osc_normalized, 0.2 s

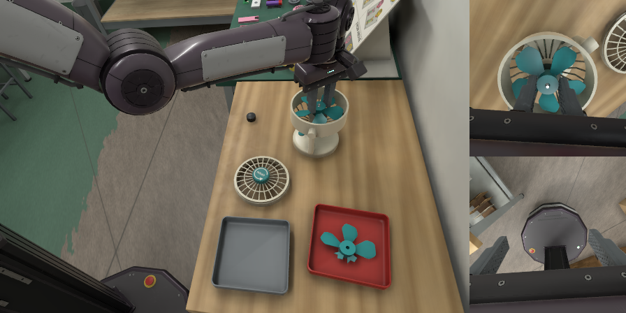R 374 21 935, 0 0 -100, 0 -100 0, 110. L 296 717 935, 0 0 -100, -49 -87 0, 29. Base. Camera 518 230 1436, -46 41 -79, 78 61 -14

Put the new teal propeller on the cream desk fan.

[0.000, 0.000, 0.000, 0.000, 0.000, 0.000, -1.00, 0.001, 0.002, -0.029, 0.000, 0.000, 0.000, 1.00, 0.000, 0.000, 0.000]
